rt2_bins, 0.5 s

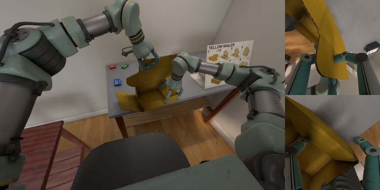R 486 -289 46, 9 2 -100, -94 -33 -9, 122, tips 0 -71 147, 59 33 147, -60 36 147. L 533 -162 241, 8 -43 -90, 99 16 1, 1, tips 0 12 131, 6 -4 129, -5 -4 129. Base. Camera 103 -19 504, 67 -15 -73, -22 -97 0

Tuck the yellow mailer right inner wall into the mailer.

0 128 118 120 126 139 129 38 128 128 128 128 128 128 128 128 128 128 128 128 128 128 128 248 128 128 128 128 128 128 128 128 128 128 128 128
